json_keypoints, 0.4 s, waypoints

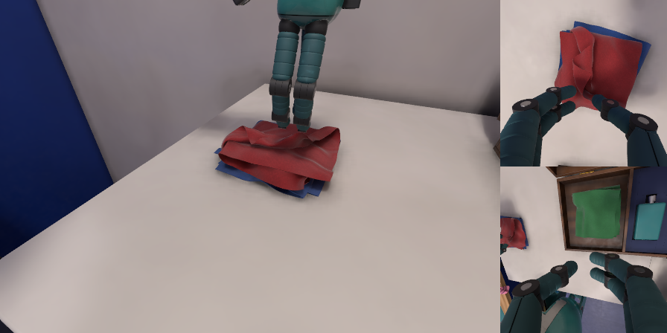R 462 -292 229, 1 31 -95, 0 -95 -31, 15, tips 0 -17 145, 12 16 147, -12 16 146. L 451 105 83, -1 1 -100, 100 9 -1, 20, tips 0 19 146, 12 -17 146, -12 -18 146. Base. Head 26 35. Camera 187 38 193, 73 36 -58, 44 -90 0
{"right": {"points": [460.9, -328.4, 342.8, 461.9, -274.8, 234.0, 461.8, -308.3, 223.2], "thumb": [0.0, -16.5, 145.3], "index": [11.5, 15.8, 146.5], "middle": [-11.5, 15.8, 146.5]}, "left": {"points": [451.8, 103.8, 202.7, 470.9, 106.8, 82.6, 431.0, 103.1, 82.8], "thumb": [0.0, 19.5, 145.5], "index": [11.5, -17.5, 146.4], "middle": [-11.5, -17.9, 146.3]}, "base": [0.0, 0.0, 0.000], "head": [0.451, 0.618]}

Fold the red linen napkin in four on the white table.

{"right": {"points": [460.9, -328.3, 342.8, 461.9, -274.7, 234.0, 461.8, -308.2, 223.2], "thumb": [0.0, -16.8, 145.4], "index": [11.5, 15.0, 146.6], "middle": [-11.5, 16.0, 146.5]}, "left": {"points": [449.6, 104.8, 170.5, 468.9, 105.8, 50.3, 428.5, 106.4, 50.6], "thumb": [0.0, 19.1, 145.0], "index": [11.5, -17.7, 146.5], "middle": [-11.5, -18.5, 146.5]}, "base": [-0.1, 0.0, 0.000]}
